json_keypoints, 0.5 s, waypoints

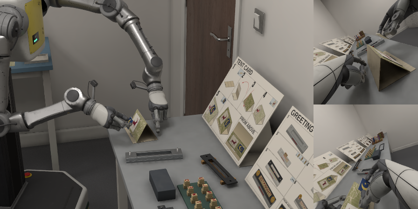R 564 -329 83, 83 32 -45, 35 -94 -1, 19, tips 16 27 122, 18 75 124, 7 49 67, -11 47 60. L 659 -211 6, 2 -22 -98, -39 90 -21, 0, tips 27 -85 103, 31 -118 131, 5 -44 70, -11 -41 63. Base. Camera 832 -2085 969, -8 91 -42, 100 9 -1
{"right": {"points": [463.7, -366.7, 137.5, 557.0, -310.6, 83.4, 570.6, -346.9, 83.1], "thumb": [15.8, 27.1, 122.4], "index": [17.5, 75.3, 124.2], "middle": [7.2, 48.8, 67.4], "ring": [-11.0, 46.7, 60.4]}, "left": {"points": [656.2, -184.9, 123.4, 655.0, -202.3, 4.2, 662.7, -220.3, 8.5], "thumb": [27.1, -85.2, 102.5], "index": [31.2, -118.2, 130.7], "middle": [5.4, -43.6, 70.2], "ring": [-10.6, -40.8, 62.9]}, "base": [0.0, 0.0, 0.000]}

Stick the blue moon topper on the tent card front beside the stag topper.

{"right": {"points": [482.1, -353.9, 111.9, 582.7, -302.9, 69.3, 591.0, -324.9, 69.0], "thumb": [16.7, 41.9, 117.7], "index": [19.8, 60.2, 118.6], "middle": [7.1, 48.8, 67.4], "ring": [-11.0, 45.9, 61.0]}, "left": {"points": [652.1, -187.0, 104.8, 650.4, -204.2, -14.4, 658.1, -222.2, -10.2], "thumb": [27.2, -84.7, 102.2], "index": [31.3, -118.2, 130.6], "middle": [5.6, -43.2, 69.9], "ring": [-10.6, -40.9, 62.9]}, "base": [0.0, -0.1, 0.000]}
